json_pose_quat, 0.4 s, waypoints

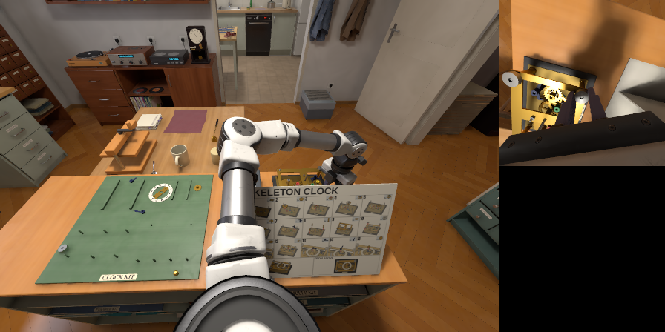R 695 -324 75, 1 0 -100, -88 -48 -1, 23. Base. Camera 251 -2 663, 70 -2 -71, -3 -100 0
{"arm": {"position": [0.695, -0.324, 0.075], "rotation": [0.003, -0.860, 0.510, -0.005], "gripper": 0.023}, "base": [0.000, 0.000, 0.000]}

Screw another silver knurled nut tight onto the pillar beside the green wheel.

{"arm": {"position": [0.696, -0.325, 0.075], "rotation": [0.004, -0.592, 0.806, -0.004], "gripper": 0.000}}
